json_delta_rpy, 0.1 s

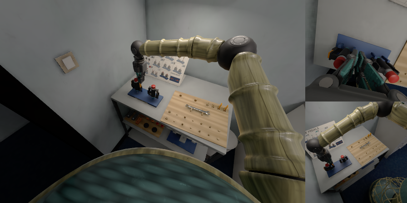R 748 265 144, -1 -1 -100, -25 -97 1, 4. Camera 125 19 682, 62 16 -76, 25 -97 0

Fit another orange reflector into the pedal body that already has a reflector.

{"arm": {"grip": 0.17}}
